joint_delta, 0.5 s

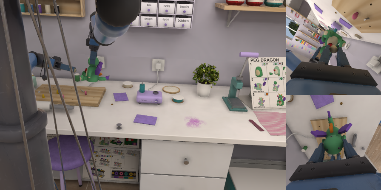R joints -29 62 38 8 -99 -78, 642 136 237, -6 14 -99, -95 -32 1, 59. L joints 27 32 55 75 -102 -72, 612 249 180, 23 -94 -24, 86 32 -40, 26. Torso joints 676. Base. Camera -530 -437 626, 88 21 -42, 25 -97 4

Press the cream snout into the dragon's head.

R500498507501495501490 L468477412759537219474 B500500500
